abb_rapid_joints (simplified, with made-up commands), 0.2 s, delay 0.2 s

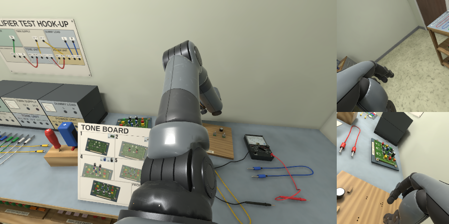R joints -30 117 -88 89 84 65 41, 40 -750 71, 4 0 -100, 93 -37 4, 9, tips 17 29 123, 25 64 125, 6 44 75, -13 40 67. L joints 55 74 -22 121 72 -96 51, 556 241 384, 0 0 -100, -100 0 0, 96, tips 17 13 122, 29 -106 123, 6 -107 125, -18 -107 121. Torso joints 686. Base. Head -83 35. Camera 61 -87 607, 10 -81 -58, -99 -12 0
T_ROB_R: MoveAbsJ [-30.1,117.3,-88.0,88.7,84.1,65.0,41.2], v10, fine, tool0;
T_ROB_R: g_MoveTo 9.1;
T_ROB_R: Set_thumb [17.0,28.6,123.3];
T_ROB_R: Set_index [25.1,64.4,125.0];
T_ROB_R: Set_middle [5.6,43.9,74.6];
T_ROB_R: Set_ring [-13.1,39.9,66.7];
T_ROB_L: MoveAbsJ [55.3,73.9,-21.7,121.1,72.3,-95.8,51.2], v10, fine, tool0;
T_ROB_L: g_MoveTo 96.0;
T_ROB_L: Set_thumb [16.9,12.7,121.9];
T_ROB_L: Set_index [29.1,-106.0,123.5];
T_ROB_L: Set_middle [5.6,-106.9,124.6];
T_ROB_L: Set_ring [-18.0,-107.0,121.0];
Set_torso [685.6];
Set_base [0.0,0.0,0.0];
Set_head [-83.1,35.5];

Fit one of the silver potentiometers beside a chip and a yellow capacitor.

T_ROB_R: MoveAbsJ [-35.1,110.1,-94.8,85.4,89.9,74.5,39.6], v300, fine, tool0;
T_ROB_R: g_MoveTo 9.6;
T_ROB_R: Set_thumb [17.1,28.4,123.3];
T_ROB_R: Set_index [25.0,64.5,124.9];
T_ROB_R: Set_middle [5.6,44.0,74.7];
T_ROB_R: Set_ring [-13.2,39.9,66.8];
Set_head [-82.9,35.5];
